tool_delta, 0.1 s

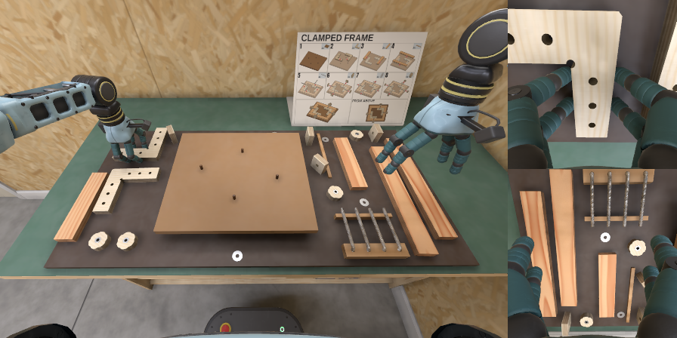R 337 333 275, 0 98 -21, -100 0 0, 112, tips 19 -66 131, 19 66 131, -19 66 131, -19 -66 131. L -377 500 453, 1 100 -1, 1 -1 -100, 37, tips 19 27 131, 19 -26 131, -19 -26 131, -19 26 131. Base. Head 0 52. Camera 528, 0 79 61, 100 0 0

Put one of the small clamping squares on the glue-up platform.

R500500500t500500500i500500500m500500500r500500500 L500500500500500500482t500475490i500539481m500539481r500461481 E500500
